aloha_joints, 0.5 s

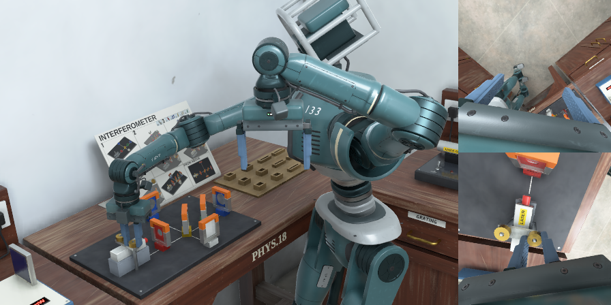R joints 74 13 -75 56 -110 90 167, 588 -103 955, 1 0 -100, -80 60 0, 25. L joints 160 61 -127 94 -58 115 -89, 361 378 1329, 0 1 -100, 89 -46 0, 110. Torso joints 475. Base. Camera 794 1427 1824, -29 -88 -38, -94 33 -7
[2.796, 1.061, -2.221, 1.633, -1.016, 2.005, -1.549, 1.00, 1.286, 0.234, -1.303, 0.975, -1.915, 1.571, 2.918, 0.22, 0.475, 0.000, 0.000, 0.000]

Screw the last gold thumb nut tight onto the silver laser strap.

[2.797, 1.061, -2.221, 1.634, -1.016, 2.005, -1.548, 1.00, 1.287, 0.239, -1.303, 0.983, -1.913, 1.574, 2.914, 0.36, 0.475, 0.000, 0.000, 0.000]
